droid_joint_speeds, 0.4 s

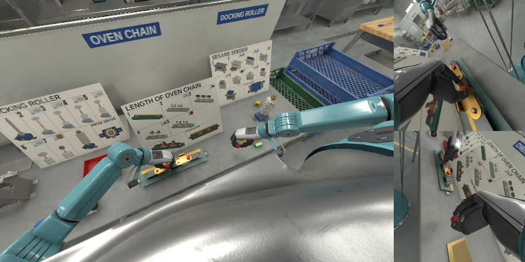R joints 29 90 -78 126 41 -14 15, 266 -314 91, 0 0 -100, 69 72 0, 11, tips 14 34 124, 24 61 125, 7 58 125. L joints 26 26 -56 104 55 -65 -38, 318 21 57, 0 0 -100, 0 100 0, 5, tips 15 -32 124, 16 -61 125, 6 -43 73. Torso joints 421. Base. Camera 98 -27 643, 49 -21 -85, -40 -92 0

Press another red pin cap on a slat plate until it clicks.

[0.10, -0.19, 0.06, 0.04, 0.31, -0.23, -0.38, 1.00, 0.000, 0.000, 0.000, 0.000, 0.000, 0.000, 0.000, 0.000, 0.000, 0.00, 0.01, 0.00, 0.02, 0.00, -0.01, 0.01, 1.00, 0.000, 0.000, 0.000, -0.002, 0.004, -0.001, 0.000, 0.000, -0.006, 0.000, 0.000, 0.000, 0.000]
